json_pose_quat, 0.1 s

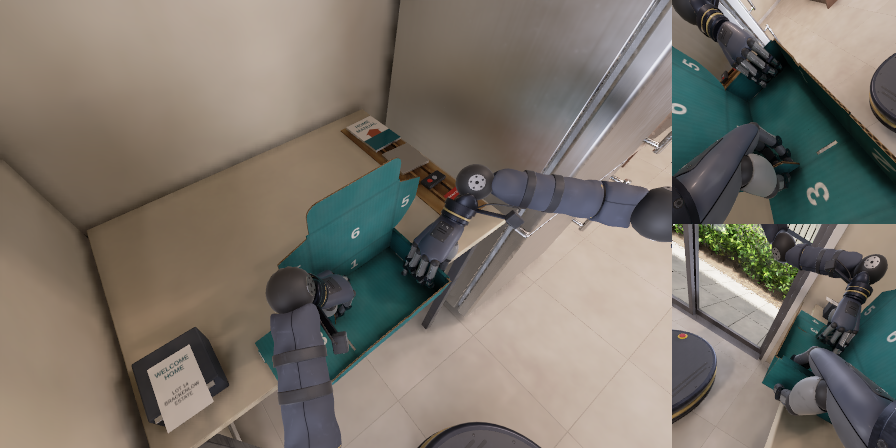R 520 -104 823, -19 9 -98, -5 99 10, 4, tips 21 48 121, 22 68 124, 5 67 122, -17 66 119, -31 97 106. L 589 131 818, 7 16 -98, -7 98 16, 0, tips 6 -36 123, 23 -49 121, 3 -50 119, -14 -115 119, -28 -104 103. Base. Camera 361 271 1474, 50 -35 -79, -59 -81 -2
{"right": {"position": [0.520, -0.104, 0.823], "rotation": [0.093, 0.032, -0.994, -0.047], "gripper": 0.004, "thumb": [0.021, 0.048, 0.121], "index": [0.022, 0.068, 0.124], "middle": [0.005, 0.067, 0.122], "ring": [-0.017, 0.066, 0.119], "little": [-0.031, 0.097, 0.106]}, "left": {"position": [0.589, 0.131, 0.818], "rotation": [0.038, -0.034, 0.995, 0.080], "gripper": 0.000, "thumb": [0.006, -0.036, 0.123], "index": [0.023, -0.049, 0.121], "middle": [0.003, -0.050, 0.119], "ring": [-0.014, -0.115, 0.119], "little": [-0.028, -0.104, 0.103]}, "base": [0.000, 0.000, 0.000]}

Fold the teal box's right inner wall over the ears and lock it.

{"right": {"position": [0.524, -0.098, 0.824], "rotation": [0.072, 0.033, -0.993, -0.090], "gripper": 0.001, "thumb": [0.020, 0.070, 0.108], "index": [0.021, 0.063, 0.123], "middle": [0.005, 0.061, 0.119], "ring": [-0.016, 0.058, 0.116], "little": [-0.028, 0.098, 0.106]}, "left": {"position": [0.586, 0.132, 0.802], "rotation": [0.020, -0.028, 0.994, 0.104], "thumb": [0.009, -0.054, 0.117], "index": [0.022, -0.045, 0.119], "middle": [0.005, -0.045, 0.116], "ring": [-0.013, -0.112, 0.121], "little": [-0.028, -0.105, 0.102]}}
